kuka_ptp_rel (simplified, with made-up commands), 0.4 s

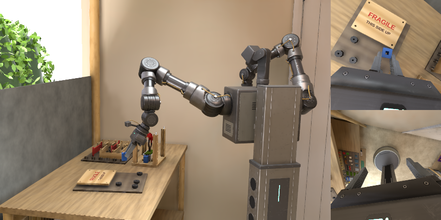R joints 148 8 -120 122 -41 38 -154, 380 -69 289, 0 0 -100, 0 -100 0, 110. L joints 134 47 87 135 52 -31 -4, 71 692 121, 2 53 -85, 100 -2 1, 23. Torso joints 678. Base. Camera -1728 924 618, 96 -22 -15, -22 -97 2

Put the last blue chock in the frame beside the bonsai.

R: PTP_REL {A1 0.03, A2 0.07, A3 0.02, A4 0.11, A5 0.01, A6 -0.04, A7 0.04}
L: PTP_REL {A1 -10.93, A2 -23.87, A3 1.97, A4 5.51, A5 -5.38, A6 11.70, A7 30.74}
L: GRIP(0.0)
